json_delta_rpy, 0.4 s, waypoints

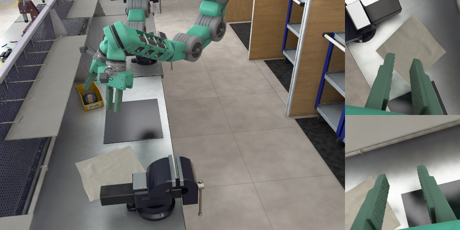R 515 -20 266, 43 -41 -80, -69 -73 0, 43. L 611 279 316, 30 6 -95, 18 -98 0, 24. Base. Camera 1151 1065 922, -60 -57 -56, -67 74 -4

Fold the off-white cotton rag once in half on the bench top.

{"right": {"position": {"x": 25.9, "y": 30.5, "z": 21.5}, "rotation": {"roll": -0.3, "pitch": -0.3, "yaw": -2.3}}, "left": {"position": {"x": -0.1, "y": -0.1, "z": -0.1}, "rotation": {"roll": -0.1, "pitch": 0.1, "yaw": 0.0}}}
